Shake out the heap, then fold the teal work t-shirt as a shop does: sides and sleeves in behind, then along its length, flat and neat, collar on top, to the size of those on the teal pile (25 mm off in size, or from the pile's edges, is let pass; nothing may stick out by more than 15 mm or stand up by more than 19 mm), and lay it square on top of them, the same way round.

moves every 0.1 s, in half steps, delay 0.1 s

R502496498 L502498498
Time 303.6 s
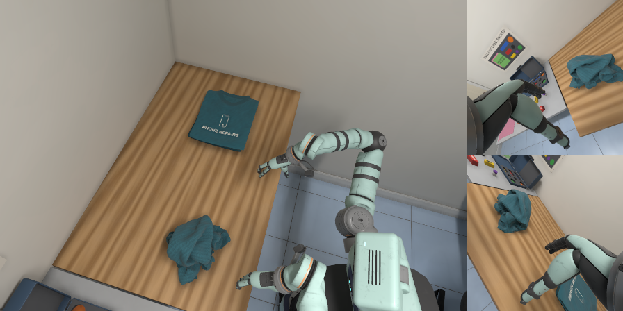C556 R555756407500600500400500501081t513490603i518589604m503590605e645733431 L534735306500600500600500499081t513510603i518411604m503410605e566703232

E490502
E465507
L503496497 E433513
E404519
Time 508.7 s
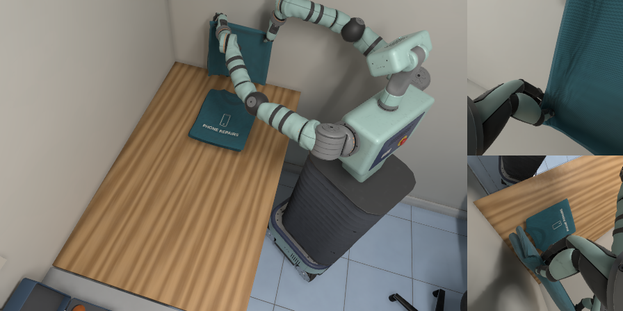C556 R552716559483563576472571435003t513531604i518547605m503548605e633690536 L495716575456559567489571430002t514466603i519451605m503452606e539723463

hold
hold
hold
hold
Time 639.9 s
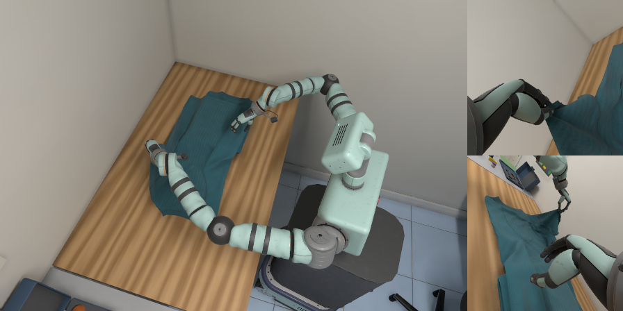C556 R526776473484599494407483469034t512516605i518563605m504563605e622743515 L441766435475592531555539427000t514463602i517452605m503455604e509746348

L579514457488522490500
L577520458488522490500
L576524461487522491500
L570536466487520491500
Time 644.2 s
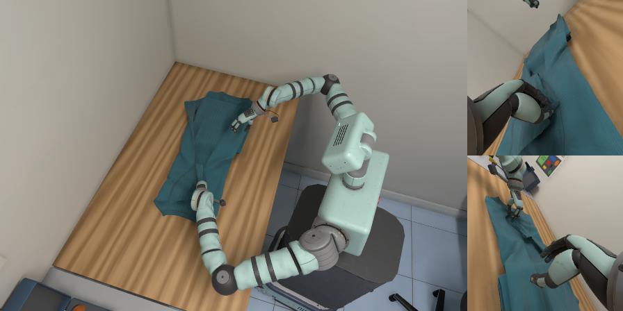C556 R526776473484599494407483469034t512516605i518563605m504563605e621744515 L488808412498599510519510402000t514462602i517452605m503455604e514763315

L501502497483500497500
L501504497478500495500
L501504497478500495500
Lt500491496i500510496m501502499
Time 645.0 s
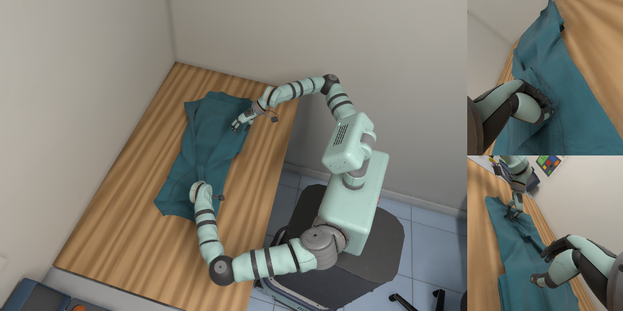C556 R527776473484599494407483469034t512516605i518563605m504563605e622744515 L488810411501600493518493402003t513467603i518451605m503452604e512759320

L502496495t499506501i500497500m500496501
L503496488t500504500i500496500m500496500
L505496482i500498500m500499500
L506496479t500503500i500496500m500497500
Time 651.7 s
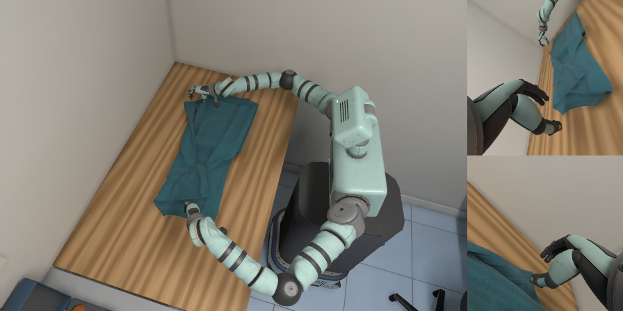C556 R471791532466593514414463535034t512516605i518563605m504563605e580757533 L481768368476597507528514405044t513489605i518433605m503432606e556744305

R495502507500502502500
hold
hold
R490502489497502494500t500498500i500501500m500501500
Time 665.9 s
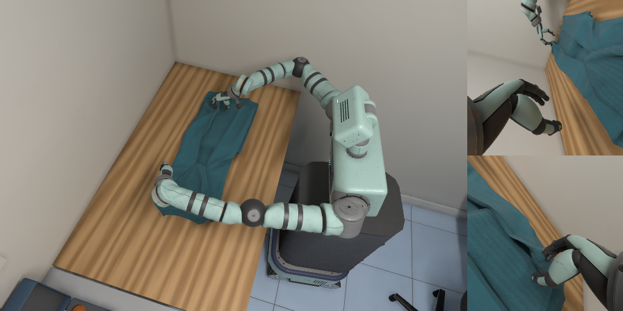C556 R504786512499600508402497518035t512518605i518564604m504566605e591745542 L450771410457586526484521404044t513489605i518433605m503432606e534742362

R496460428505466503500
R496460428505466503500t500498500i500501500m499500500
R496462428507468505500i500501500
R496462428507468505500t500497500i500502500m500502500
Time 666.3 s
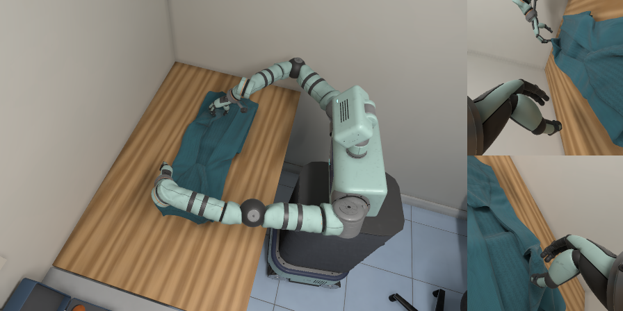C556 R502778496493599512400494492035t512516605i518564605m503564605e586744539 L450771410457586526484521404044t513489605i518433605m503432606e534742362

R496462428505468505500
R496464432505468505500
R500478460502480502500
R502490488
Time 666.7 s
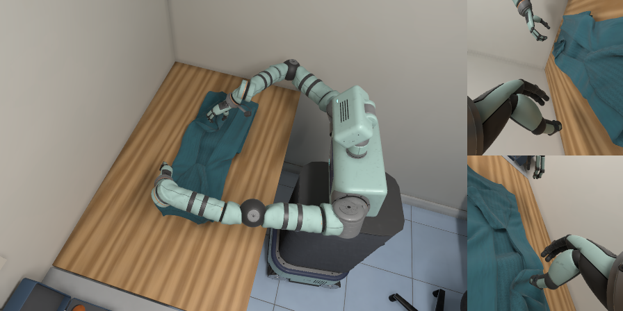C556 R501771483487598514405491471039t512514605i518565605m504565605e581743535 L450771410457586526484521404044t513489605i518433605m503432606e534742362

hold
hold
R507508523496514503500t501501500i500499500m500499500
R513516547494528503500
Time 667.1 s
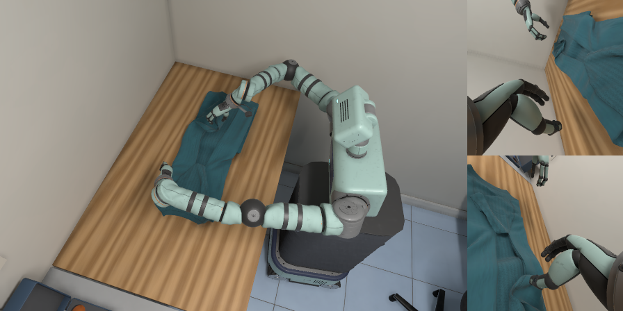C556 R501771482486598513405491470039t512513605i518565605m504565605e582743536 L450771410457586526484521404044t513489605i518433605m503432606e534742362

R516518554492534503500t501505500i500498500
R516520554492534503500t500502500m500498500
R516520554492532503500t500504500i500498500
R514518555492532503500t500509498i500494499m500496499
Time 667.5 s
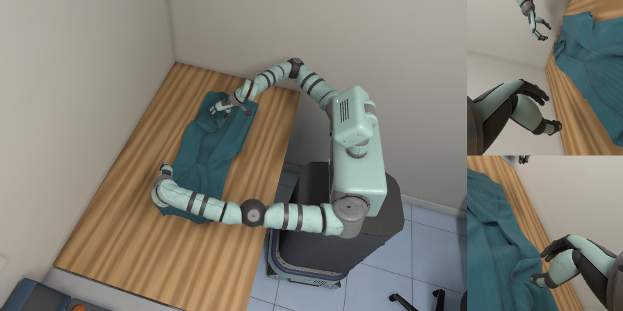C556 R504776494487599511401488495035t513516605i518564605m504564605e589743541 L450771410457586526484521404044t513489605i518433605m503432606e534742362

R514518553492534503500t500502500i500499500m500499500
R515520550492532503500t500498500i500501500e522496511
R514524544494528503500i500502501
R511528535496524503500
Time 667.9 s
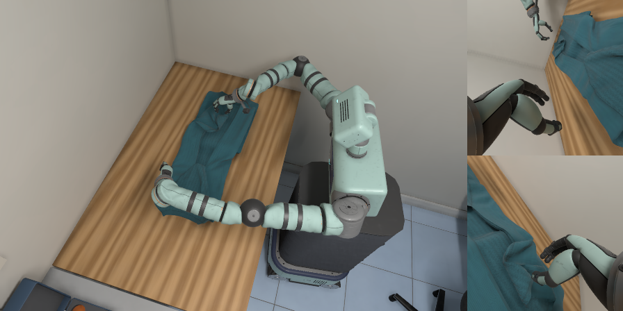C556 R506781506487599508403486520030t513519604i518562605m504562605e595743544 L450771410457586526484521404044t513489605i518433605m503432606e534742362

R508530531499522504500
R508530531499522504500
R510530529497522505500i500499500m500499500
R510528527499520504500
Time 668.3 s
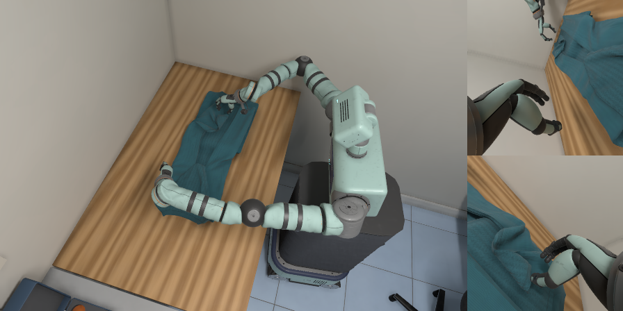C556 R508788513486599507408484537032t513517604i518562605m504562605e598746545 L450771410457586526484521404044t513489605i518433605m503432606e534742362

R506516515500512502500
R503502504
hold
hold
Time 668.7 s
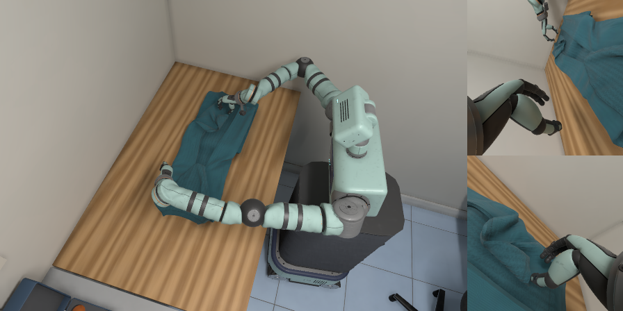C556 R509792517485599508412483544032t513517604i518562605m504561605e599747545 L450771410457586526484521404044t513489605i518433605m503432606e534742362

hold
hold
R509506491501498504500t500501500
R514516486503496508500t500500501i500499500
R516518484503496510500t500504500i500496500m500499500
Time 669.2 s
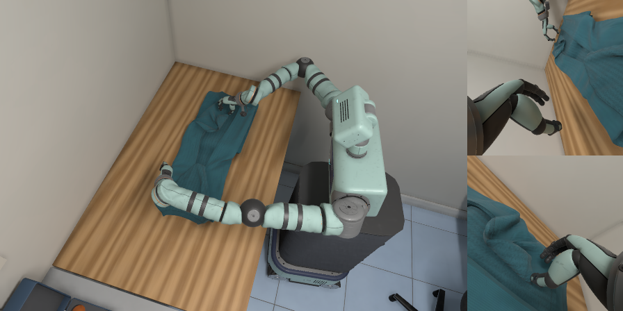C556 R510794515482598509412480542031t513517604i518561605m504561605e600748546 L450771410457586526484521404044t513489605i518433605m503432606e534742362

R516518486503496508500t500501500i500499500
R509516491
R501516496
R500514500
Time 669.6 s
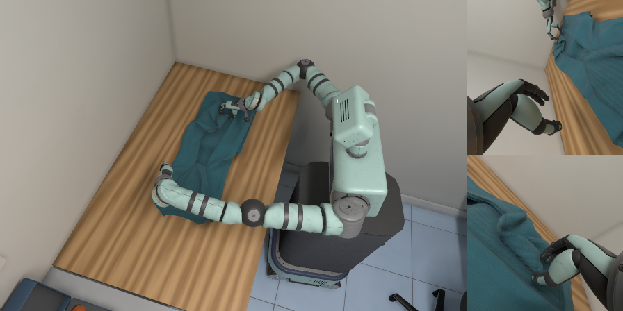C556 R511798513478597510412476540029t513519604i518560605m504560605e601751546 L450771410457586526484521404044t513489605i518433605m503432606e534742362

R500512500
hold
R502498498
R502496498500500502500
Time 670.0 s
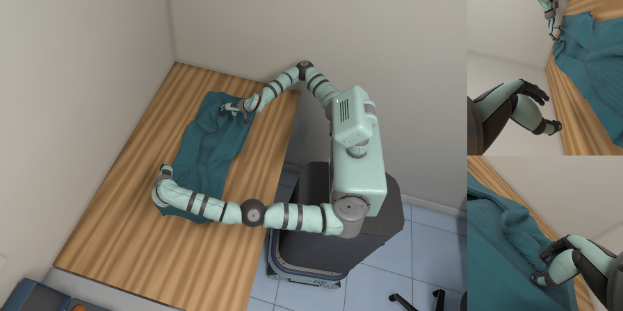C556 R511801514479597510412476540029t513518604i518560605m504560605e600752546 L450771410457586526484521404044t513489605i518433605m503432606e534742362

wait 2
Rt500502500i500498500m500498500
Rt500505499i500496499m500499500
R502498498t500502500i500497500m500498500
Rt500502500i500498500m500499500
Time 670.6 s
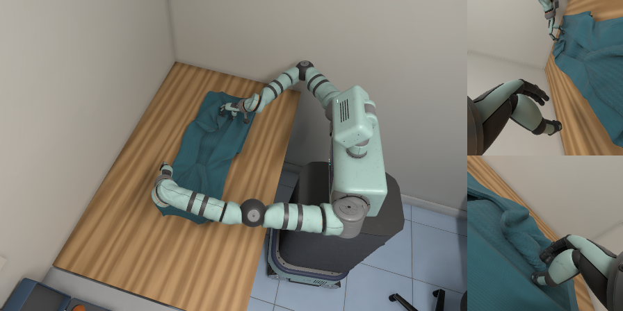C556 R511801514478597510412476540025t513521604i518558605m504559605e601752546 L450771410457586526484521404044t513489605i518433605m503432606e534742362

Rt500508498i500495499m500497499
R502496498t500501500i500499500m499500500
Rt500506499i500496499m500498500
Rt500498501i500500501
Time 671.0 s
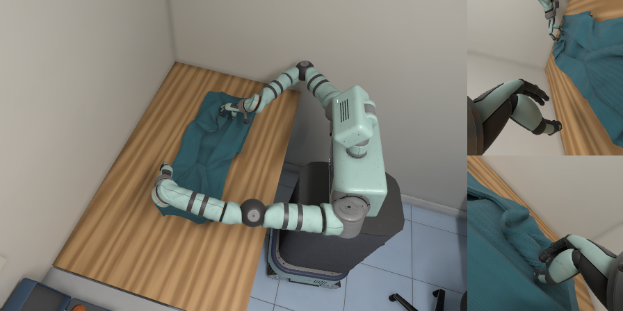C556 R511801513478597510412476540016t513526604i518554605m504557605e600752546 L450771410457586526484521404044t513489605i518433605m503432606e534742362

R500496498t500500501i500499500m500499500
Rt501507498i500495499m500497499
R502498498t502517494i500489496m500494498
Rt502518494i499488496m500494498
Rt501510496i499493498
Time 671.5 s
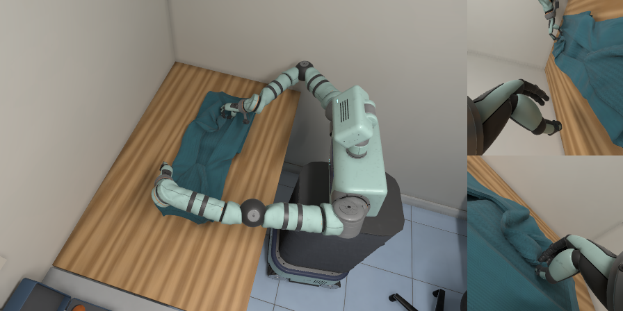C556 R511801513478597510412476540001t514536601i518547603m504551603e600752546 L450771410457586526484521404044t513489605i518433605m503432606e534742362

Rt500507498m500497500
R502496498t501509497i500493498
Rt501510496i500492497m500497500
Rt501510496i500490497
R502496498t501511496m500497500
R500496498m500497499
Rt501512495i500489496
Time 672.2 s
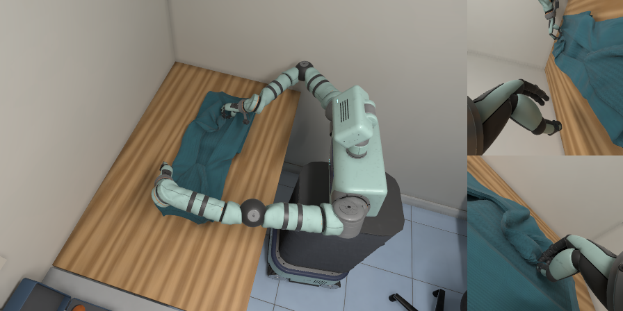C556 R511801513478597510412476540000t514536602i517547604m503547603e600752545 L450771410457586526484521404044t513489605i518433605m503432606e534742362

Rt501513495m500497499
R502496498
Ri498488495
R502494498m500497499
Rt501513494
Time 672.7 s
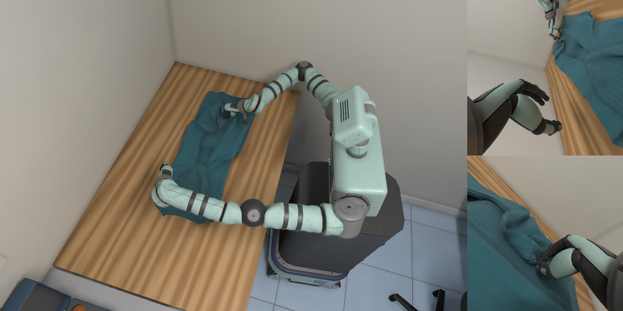C556 R510801513478597510412476540000t514537602i518547605m503545603e600752545 L450771410457586526484521404044t513489605i518433605m503432606e534742362

Ri499487495
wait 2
R493480509
R482462519500498500500t501514494m501497499
R479454521500496500500
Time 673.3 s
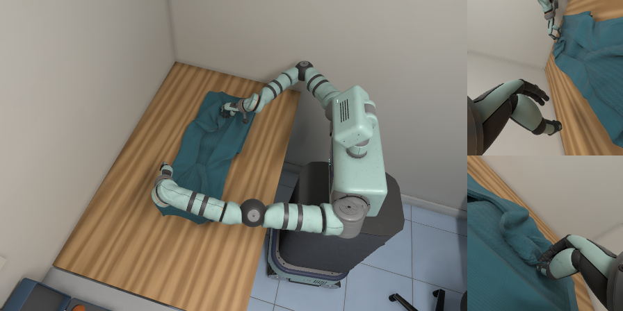C556 R509798515478597510412476540000t513537603i517547605m503545603e600750546 L450771410457586526484521404044t513489605i518433605m503432606e534742362

R481454521500496500500i500487495
R481456523
R481458521500498500500
R490472512t501515493i499487494
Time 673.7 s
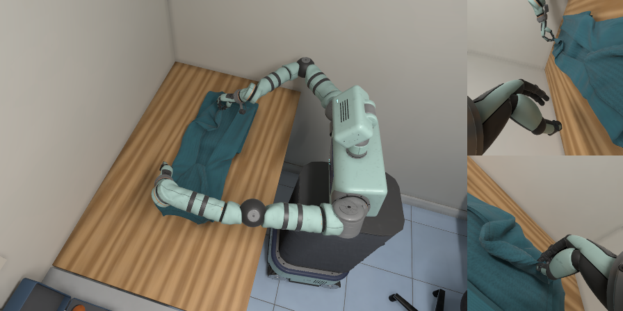C556 R504789520478597509411476538000t514536603i518547605m504545604e599746546 L450771410457586526484521404044t513489605i518433605m503432606e534742362

R498488502502498502500
hold
hold
Rm500497499
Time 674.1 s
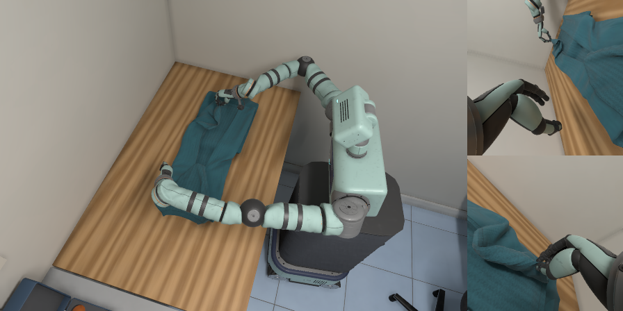C556 R503787521477597509410476537000t514537603i519546605m504545603e600746546 L450771410457586526484521404044t513489605i518433605m503432606e534742362

R497492505
R481480523500498500500
R469470537500496500500
R463466540500496500500
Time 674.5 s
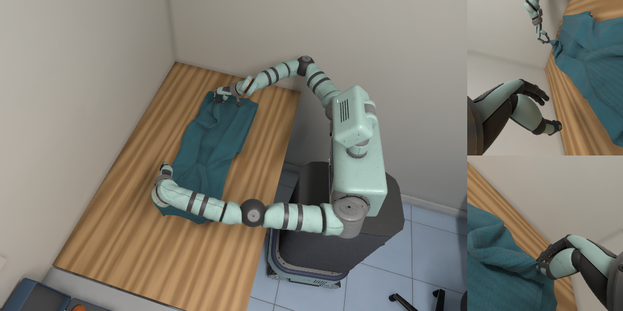C556 R499784526478597509410476535000t515537603i519546605m504544603e598745545 L450771410457586526484521404044t513489605i518433605m503432606e534742362

R463466540500496500500
R465466539500496502500
R463472540500496502500
R458492534503496504500
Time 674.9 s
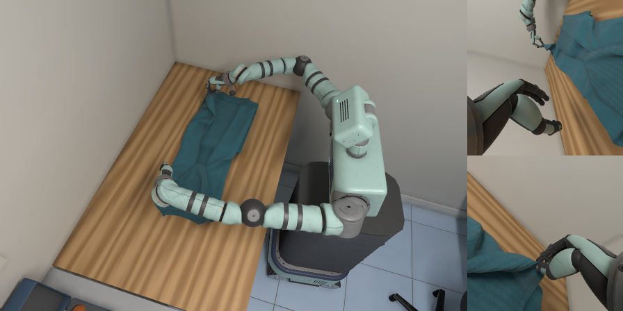C556 R490778535477597508408476532000t515537603i519546605m504544603e594744544 L450771410457586526484521403044t513489605i518433605m503432606e534742362

R456510531503496506500
R454516529503496508500e463518479
R454516529503496508500
R454514529503496508500
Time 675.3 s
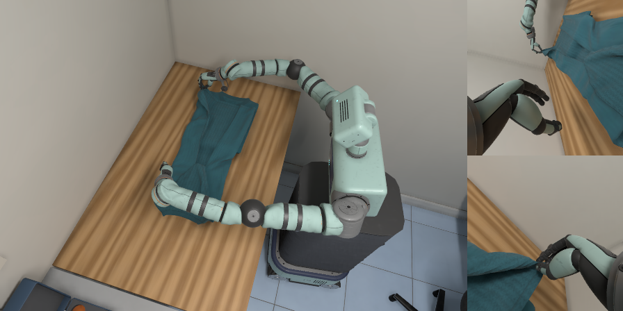C556 R479781542473596508408472529000t515537603i519546605m504544603e587747540 L450771410457586526484521403044t513489605i518433605m503432606e534742362

R463510523503496506500
R483506510503498504500
hold
hold
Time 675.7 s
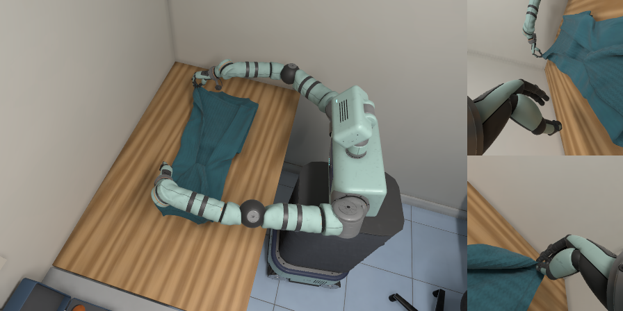C556 R474783546471595509409469527000t514537603i519546605m504544603e583749537 L450771410457586526484521404044t513489605i518433605m503432606e534742362

hold
R502496498
hold
hold
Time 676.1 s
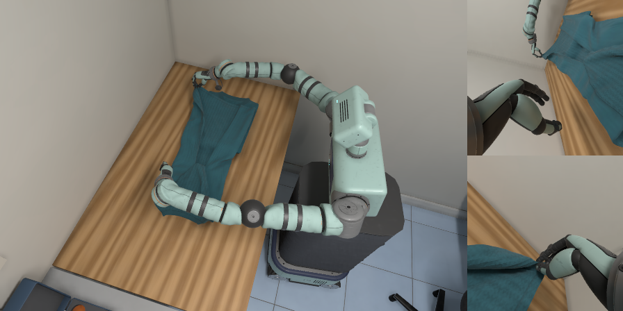C556 R474783546471595509409469527000t514537603i519546605m504544603e583749537 L450771410457586526484521404044t513489605i518433605m503432606e534742362

R512508498499500496500
R522522501497500494500
R527526502497500492500
R528524500497500490500
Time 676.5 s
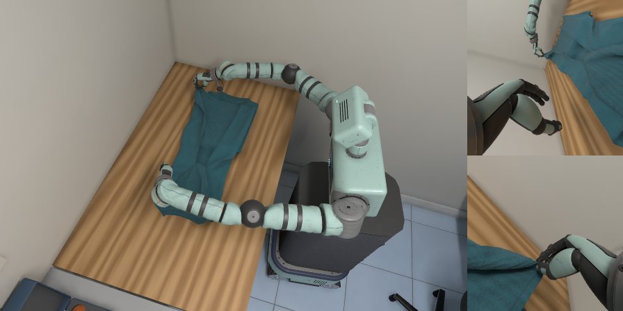C556 R477787546473596508408472527000t515537603i519546605m504544603e584750537 L450771410457586526484521404044t513489605i518433605m503432606e534742362

R540516496497500490500
R551506491497500490500
R557502490496500488500
R557502488498500488500
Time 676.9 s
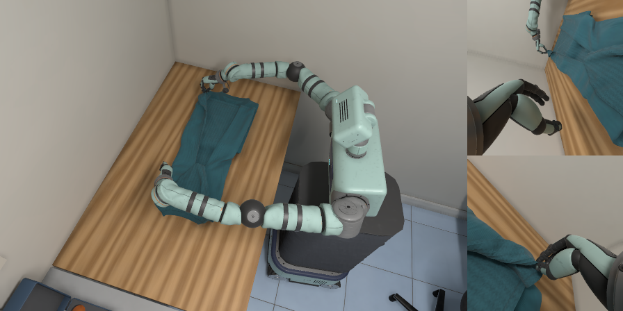C556 R487791545482598505406481528000t515537603i519546605m504544603e592749542 L450771410457586526484521404044t513489605i518433605m503432606e534742362

R551508489496500488500
R543512490496500488500
R541514488496500488500
R539514488496500488500
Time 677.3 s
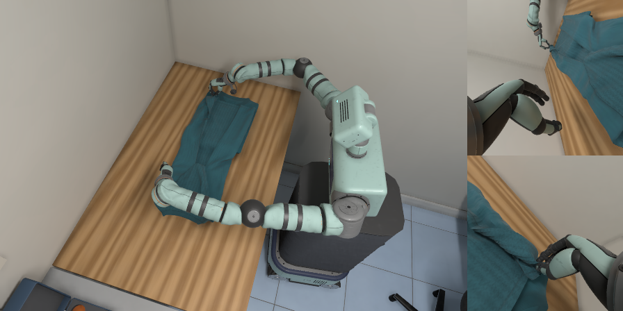C556 R497794543490599503405490528000t515537603i519546605m504544603e598747545 L450771410457586526484521404044t513489605i518433605m503432606e534742362

R523514495497500490500
R506514497499500494500
R498514498499500494500
R498512498
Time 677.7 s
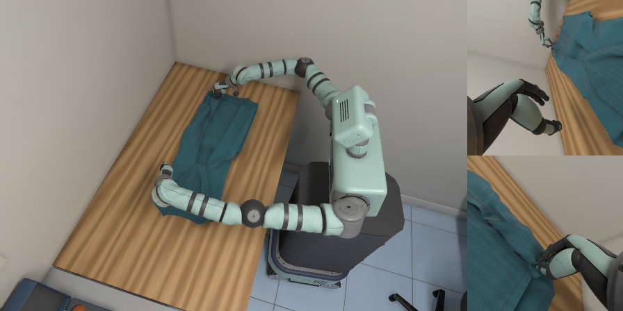C556 R500798542496600501404496528000t514537603i519546605m504544603e598748545 L450771410457586526484521403044t513489605i518433605m503432606e534742362

R500506498500500498500
hold
hold
hold
R503496508
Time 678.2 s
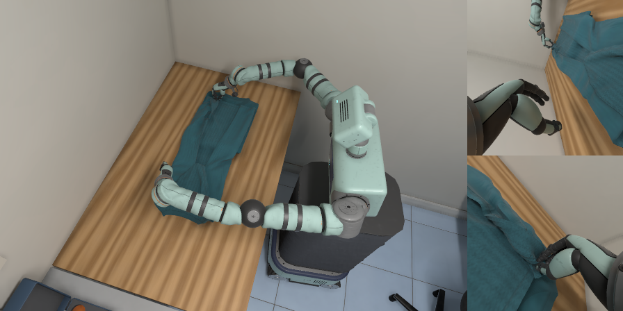C556 R500800542497600501404497528000t514537603i519546605m504544603e598748545 L450771410457586526484521404044t513489605i518433605m503432606e534742362

R504496516
R507496517
R507496517i497487495
R504496512t500510496i498491497m500499500
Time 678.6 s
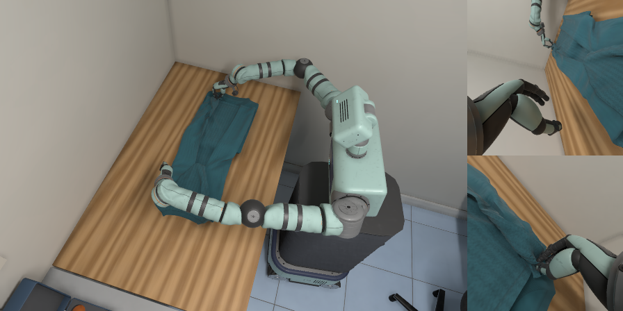C556 R500800546497600501404497528000t514537603i519546605m504544603e599748545 L450771410457586526484521404044t513489605i518433605m503432606e534742362

Rt499500500i499498499m500503501
R500494498t499492502i500504500m500507502
Rt499491502i499505500m500508502
Rt499490501i499505500m500506501
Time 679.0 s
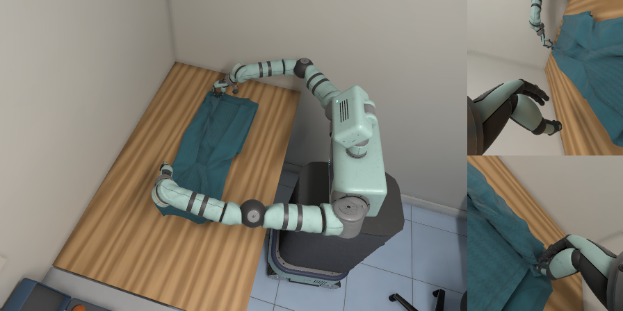C556 R500799547497600501404497528003t513533604i518548605m504548605e598748545 L450771410457586526484521404044t513489605i518433605m503432606e534742362

Rt500496500i500502500m500502500
hold
Rt500498500i500502500m500502500
R502494498
Rt500498500
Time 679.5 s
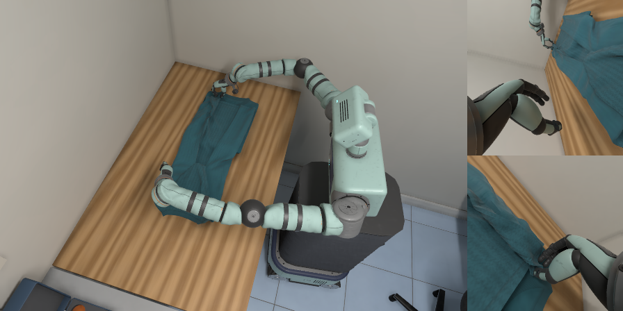C556 R500799547497600501404497528012t513527604i518552605m504552605e598748545 L450771410457586526484521404044t513489605i518433605m503432606e534742362

Ri500501500
Rt500497500i500503500m500502500
R500494498i500503500m500503500
hold
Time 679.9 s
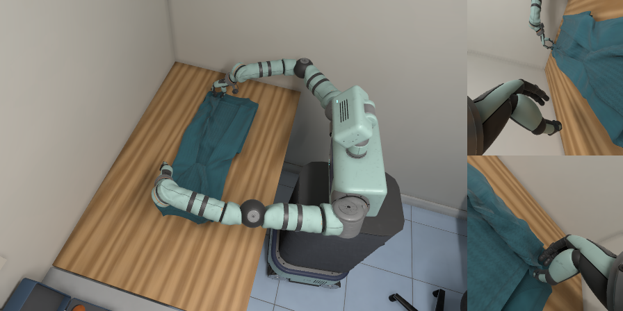C556 R500799547497600501404497528018t512524604i518555605m504555605e598748545 L450771410457586526484521404044t513489605i518433605m503432606e534742362

Rt500496500i500504500m500504500
hold
R502494500
hold
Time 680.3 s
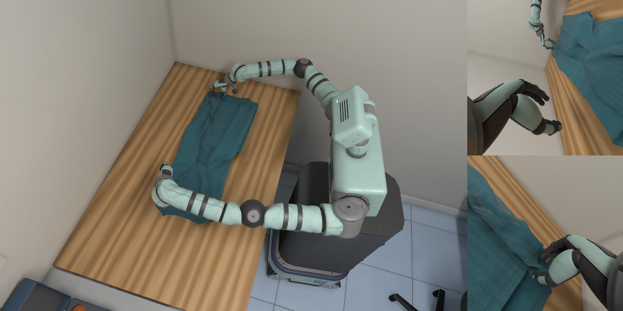C556 R500799547497600501404497528026t512520604i518559605m504559605e598748545 L450771410457586526484521404044t513489605i518433605m503432606e534742362

R502496498m500501500
Rt501497500i500502500m500503500
R502496498i500503500
R502494498
hold
